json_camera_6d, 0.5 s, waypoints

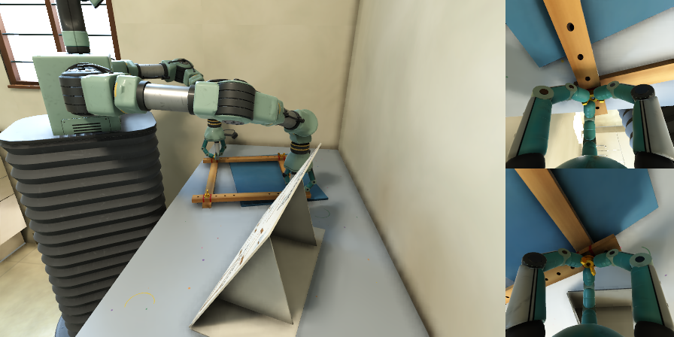R 147 81 958, -1 92 40, 55 34 -76, 14, tips 0 -18 131, 13 7 133, -11 5 131. L -167 -46 1262, -3 91 41, 31 40 -86, 10, tips 0 15 131, 8 -5 130, -12 -8 132. Base. Camera 500, 1 -91 -41
{"right": {"position": [0.147, 0.081, 0.958], "rotation": [0.835, -0.212, 0.508, 0.550, 0.343, -0.761], "gripper": 0.014, "thumb": [0.000, -0.018, 0.131], "index": [0.013, 0.007, 0.133], "middle": [-0.011, 0.005, 0.131]}, "left": {"position": [-0.167, -0.046, 1.262], "rotation": [0.952, -0.100, 0.291, 0.306, 0.401, -0.863], "gripper": 0.010, "thumb": [0.000, 0.015, 0.131], "index": [0.008, -0.005, 0.130], "middle": [-0.012, -0.008, 0.132]}, "base": [0.000, 0.000, 0.000]}

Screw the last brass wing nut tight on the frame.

{"right": {"position": [0.146, 0.081, 0.959], "rotation": [0.749, 0.279, -0.600, -0.662, 0.292, -0.690], "gripper": 0.000, "thumb": [0.000, -0.014, 0.129], "index": [0.003, 0.002, 0.126], "middle": [-0.004, 0.003, 0.127]}, "left": {"position": [-0.167, -0.046, 1.262], "rotation": [0.950, -0.102, 0.294, 0.310, 0.400, -0.862], "gripper": 0.000, "thumb": [0.000, 0.008, 0.127], "index": [-0.001, -0.008, 0.125], "middle": [-0.001, 0.006, 0.119]}, "base": [0.000, 0.000, 0.001]}
